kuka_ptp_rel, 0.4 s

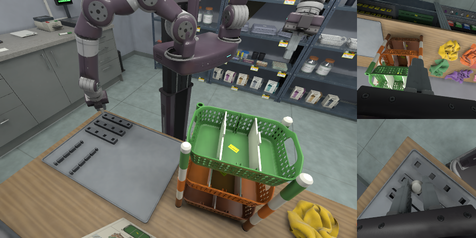R joints 113 51 41 73 -68 29 -30, -188 -513 128, -43 13 -89, 31 95 -1, 23. L joints -19 1 24 99 23 44 -64, 414 -2 480, 13 -34 -93, 93 37 0, 0. Torso joints 920. Base. Camera 567 -671 680, -52 51 -68, 67 74 5

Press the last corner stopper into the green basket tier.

R: PTP_REL {A1 -14.43, A2 -15.71, A3 3.61, A4 12.77, A5 -1.21, A6 -0.79, A7 0.86}
R: GRIP(1.5)
L: PTP_REL {A1 0.06, A2 -0.07, A3 0.02, A4 0.07, A5 0.04, A6 0.00, A7 -0.08}
